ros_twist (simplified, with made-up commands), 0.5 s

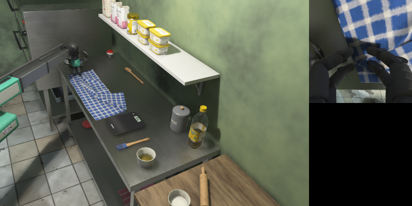R 86 976 25, -7 24 -97, 49 -84 -24, 24, tips 18 -20 147, 18 20 147, -18 22 148, -18 -20 147. Camera 1060 -688 1039, -15 81 -56, 97 24 9

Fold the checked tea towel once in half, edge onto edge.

twist: {linear: {x: -0.023, y: -0.021, z: -0.002}, angular: {x: -0.28, y: 0.26, z: -0.05}}
gripper: {position: 0.024}
thumb: {thumb_x: 0.000, thumb_y: 0.000, thumb_z: 0.000}
index: {index_x: 0.000, index_y: 0.000, index_z: 0.000}
middle: {middle_x: 0.000, middle_y: -0.005, middle_z: -0.003}
ring: {ring_x: 0.000, ring_y: 0.000, ring_z: 0.000}
